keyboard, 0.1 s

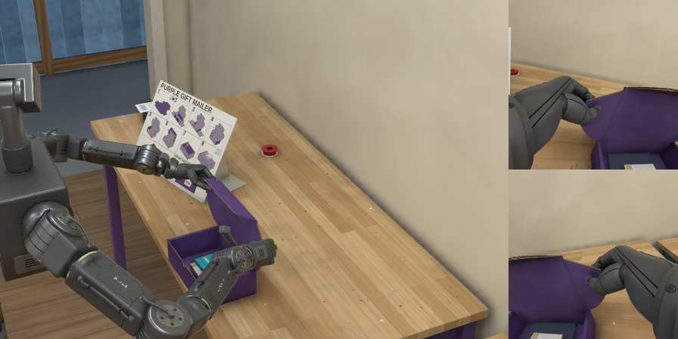R 13 1155 1603, -11 55 83, 97 -11 21, 0, tips 16 39 100, 18 49 105, 3 49 104, -11 48 102, -24 48 92. L -129 1152 1881, 60 55 -58, -74 11 -66, 0, tips 17 -40 100, 17 -49 105, 3 -49 104, -10 -48 102, -23 -48 92. Base. Camera 2118, 0 50 87, 100 0 0

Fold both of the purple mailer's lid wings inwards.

R> e1 L> f1
